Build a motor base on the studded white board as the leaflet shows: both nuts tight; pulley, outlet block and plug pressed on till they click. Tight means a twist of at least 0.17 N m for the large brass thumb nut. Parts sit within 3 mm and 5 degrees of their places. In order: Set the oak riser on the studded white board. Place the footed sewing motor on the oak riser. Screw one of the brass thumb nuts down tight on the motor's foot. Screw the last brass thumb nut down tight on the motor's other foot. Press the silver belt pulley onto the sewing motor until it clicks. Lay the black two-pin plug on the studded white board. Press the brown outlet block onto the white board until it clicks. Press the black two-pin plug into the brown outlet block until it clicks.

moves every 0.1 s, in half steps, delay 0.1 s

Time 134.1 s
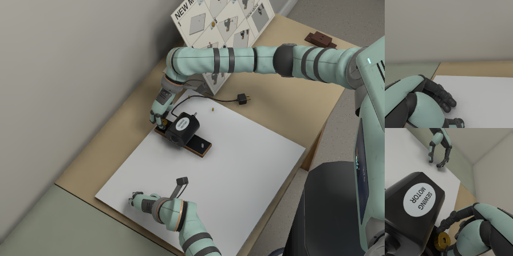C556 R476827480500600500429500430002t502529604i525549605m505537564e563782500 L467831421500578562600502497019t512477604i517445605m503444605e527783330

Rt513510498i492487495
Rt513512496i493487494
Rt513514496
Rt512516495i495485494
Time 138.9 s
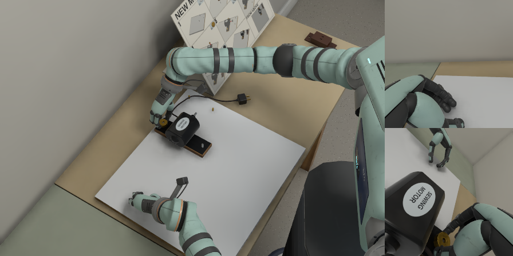C556 R476827480500600500429500430011t512523605i514555606m505537564e563782500 L467831421500578562600502497019t512477604i517445605m503444605e526783330

Rt499496499i500504499
Rt497497499i504503499
R498500501t491500500i508500500
Rt488504500i511496500
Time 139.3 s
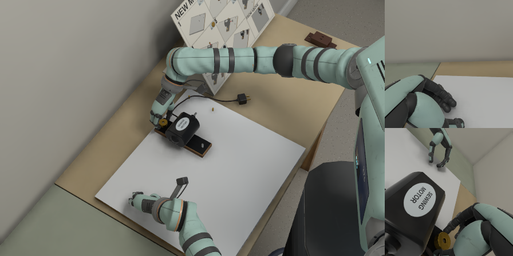C556 R476827480500600500429500430016t508519604i518558605m505537564e563782500 L467831421500578562600502497020t512477604i517445605m503444605e527783330

Rt489507500i511494500
Rt496509500i504492500
Rt505512499i497488498
Rt512516498i492484495
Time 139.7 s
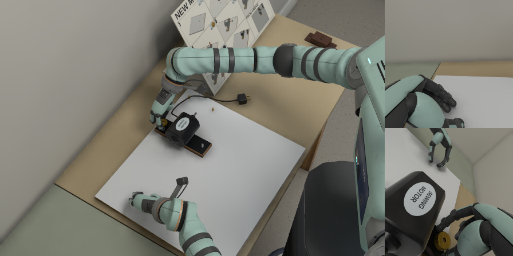C556 R476827480500600500429500430003t500528605i526550605m505537564e563782500 L467831421500578562600502497020t512477604i517445605m503444605e527783330

Rt515511498i492486495
hold
Rt513510498i493487495
hold
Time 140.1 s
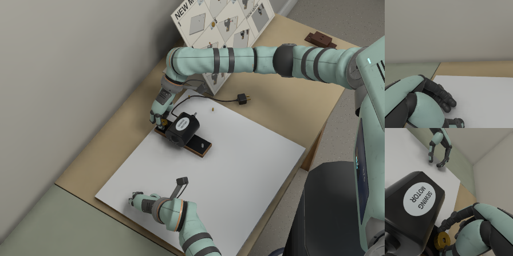C556 R476827480500600500429500430005t504527605i524551606m505537564e563782500 L467831421500578562600502497019t512477604i517445605m503444605e527783330

Ri495486495
Ri495486495
hold
hold
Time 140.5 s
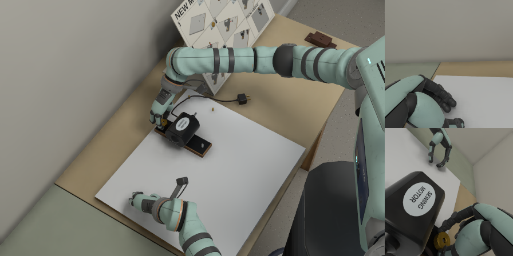C556 R476827480500600500429500430006t505526605i522552606m505537564e563782500 L467831421500578562600502497020t512477604i517445605m503444605e527783330

hold
Rt507517495i495483493
Rt503511497i497489495 Lm495480505
Rt497502499i502498498
Rt495498499i505502499
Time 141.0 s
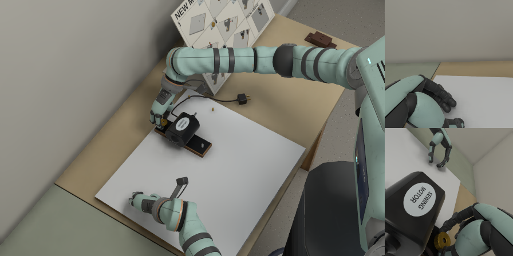C556 R476827480500600500429500430006t504526605i522552606m505537564e563782500 L467831421500578562600502497020t512477604i517445605m503444605e527783330

Rt498496500i502503500
Rt503494500i496504500
Rt509494500i491505500
Rt511496500i489504500
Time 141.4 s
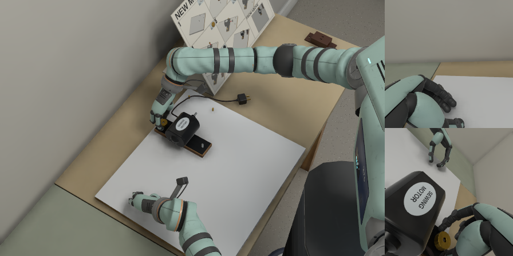C556 R476827480500600500429500430013t503521605i522556605m505537564e563782500 L467831421500578562600502497020t512477604i517445605m503444605e526783330

Rt499501500i501500500
Rt501500500i498501500m500500499 Lm496480505
Rt503500500i497501500m500499498
Ri495501500
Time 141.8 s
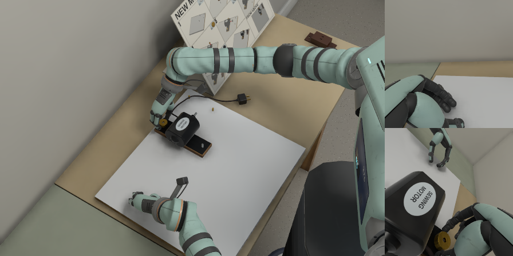C556 R476827480500600500429500430016t508520605i517559605m505537564e563782500 L467831421500578562600502497020t512477604i517445605m503444605e526783330

Rt503497500i497503500
hold
Rt501498500
hold
hold
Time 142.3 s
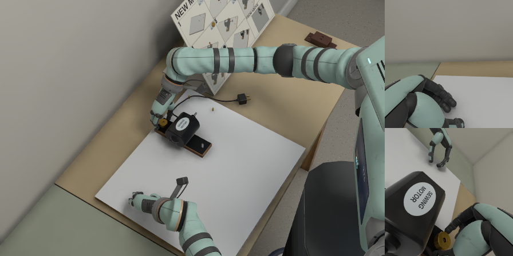C556 R476827480500600500429500430020t512517605i513562605m505536562e563782500 L467831421500578562600502497020t512477604i517445605m503444605e526783330

hold
R499498498
R502496499498500499500
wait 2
Rt500501500i500499500
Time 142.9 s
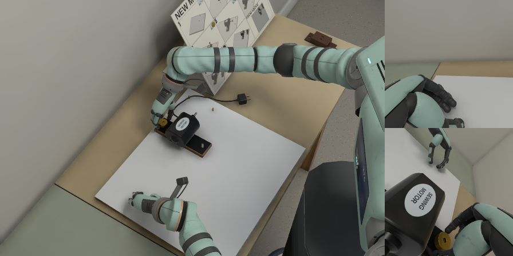C556 R477826480500600499429500430019t513517605i513562605m505536562e563782500 L467831421500578562600502497020t512477604i517445605m503444605e527783330

Rt500506500i500495500
hold
Rt500505500i500494500
Rt500505500i500494500
Ri500499500
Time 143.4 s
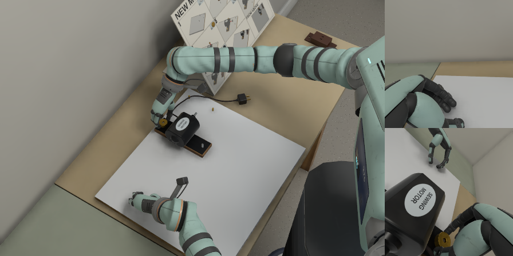C556 R477826480500600499429500430011t513523605i512557606m505536562e563782500 L467831421500578562600502497020t512477604i517445605m503444605e526783330

Rt500503499i501495499
Rt501509497i502489497m500500498
Rt501515495i502483494m500500497
Rt501515495i502483494
Rt501515495i502483494m500500497
Ri503483495
Rm500500497
Rt501518494m500500499
Rt501507498i501493498m500500502
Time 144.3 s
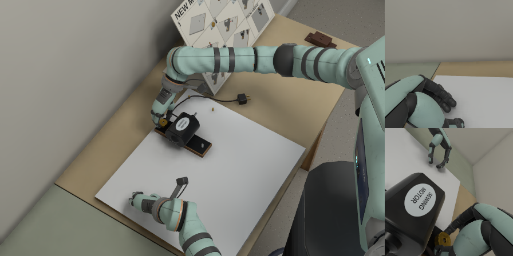C556 R477827480500600499429500430009t513525604i513556605m506536557e563782500 L467831421500578562600502497019t512477604i517445605m503444605e527783330

Rt500495500i499504500m500500504
Rt498495500i501504500
Rt493497500i506502500m500500503
Rt488502500i511498500
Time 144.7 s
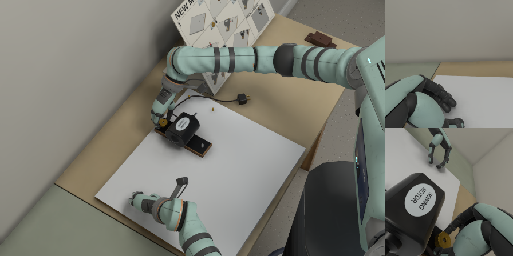C556 R477826480500600499429500430015t510521604i515560605m506536561e563782500 L467831421500578562600502497020t512477604i517445605m503444605e526783330

Rt487506500i513495500m500501502
Rt492507500i508493499
Rt501510499i500490498
Rt510515498i494486496m500500501
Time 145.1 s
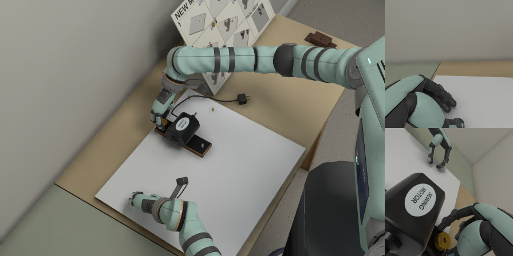C556 R477826480500600499429500430004t499528604i526552605m506537563e563782500 L467831421500578562600502497020t512477604i517445605m503444605e526783330

Rt512516497i492484495
Rt514511499i494488496
Rt514511498m500500501
Rt514512497i494488495
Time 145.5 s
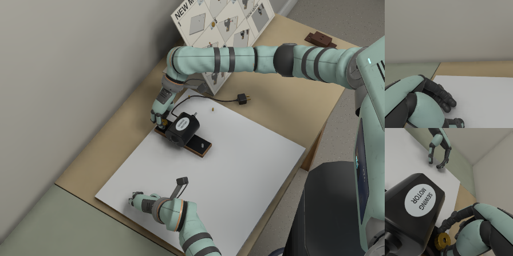C556 R477826480500600499429500430003t502528605i523551605m506537563e563782500 L467831421500578562600502497020t512477604i517445605m503444605e527783330

Rt513513495i493487494
Rt513515495
Rt512517494
Rt510518493i497484494
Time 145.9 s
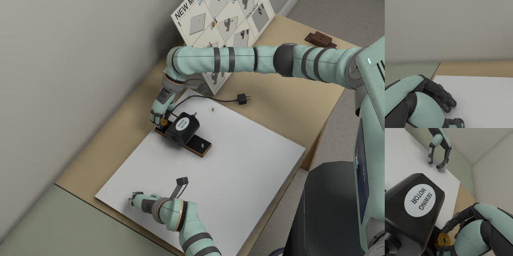C556 R477826480500600499429500430008t509525605i517555606m506537564e563782500 L467831421500578562600502497020t512477604i517445605m503444605e527783330

Ri498483494
hold
Rt501499499i499501500
Rt500496499i499504500
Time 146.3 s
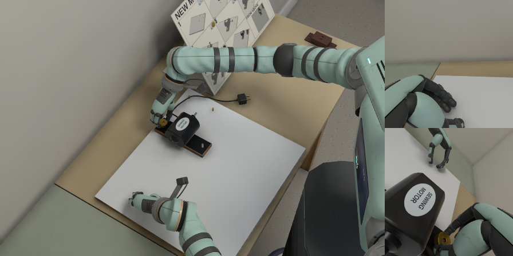C556 R477827480500600499429500430010t514524605i512556605m506537564e563782500 L467831421500578562600502497019t512477604i517445605m503444605e526783330

Rt500496500i500504500
Rt496497500i504502500
Rt489500500i509499500
Rt485504500i513496500 Lm496481505
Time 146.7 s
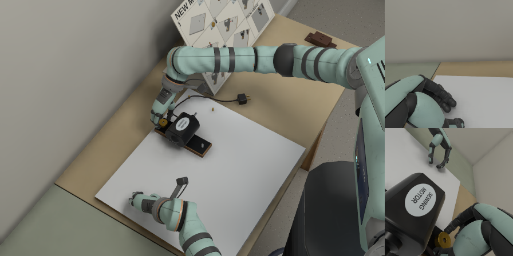C556 R477827480500600499429500430015t510520604i516559605m506537564e563782500 L467831421500578562600502497020t512477604i517445605m503444605e526783330

Rt487507500i511494500
Rt496509500i504492499
Rt506514499i496487497
Rt513517497i492484495
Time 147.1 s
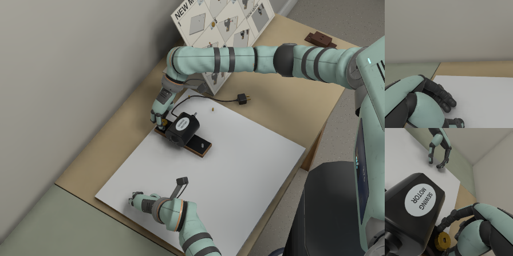C556 R477826480500600499429500430002t500529604i525551605m506537564e563782500 L467831421500578562600502497019t512477604i517445605m503444605e526783330

Rt515511498i494488496
Ri494488496
Rt514511497i494487495
Rt513513496i494486494
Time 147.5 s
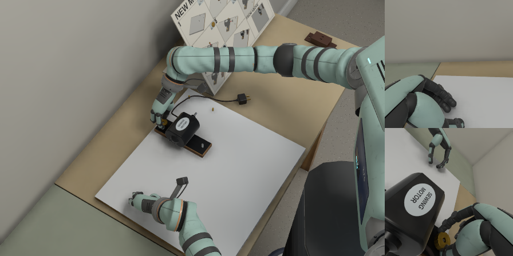C556 R477826480500600499429500430005t504527605i522552606m506537564e563782500 L467831421500578562600502497019t512477604i517445605m503444605e527783330

Rt513515495i495486494
Rt512516494i495485494
Rt511517493
Rt510518493i497483494
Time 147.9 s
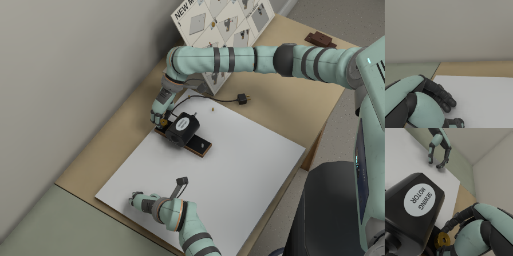C556 R477826480500600499429500430008t510525605i516555606m506537564e563782500 L467831421500578562600502497019t512477604i517445605m503444605e527783330

hold
Rt503500500i498501500
Rt501497500i499503500
Rt501496499i499504499
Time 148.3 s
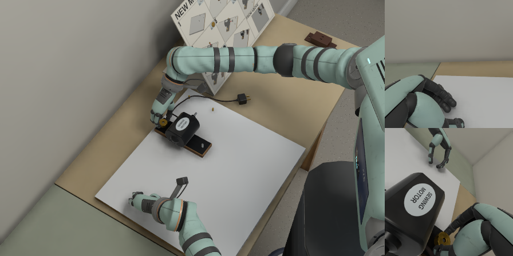C556 R477826480500600499429500430012t514523605i512558606m506537564e563782500 L467831421500578562600502497019t512477604i517445605m503444605e527783330

Rt498497499i501503499
R498500499t492499500i507501500
Rt486503500i512497500
Rt486506500i513494500
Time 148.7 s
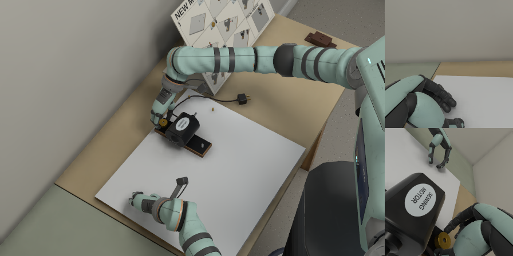C556 R477827480500600499429500430014t506521604i519559605m506537564e563782500 L467831421500578562600502497019t512477604i517445605m503444605e526783330

Rt492508500i507493500
Rt502511499i499489498
Rt510516498i493485496
Rt513516497i493484495
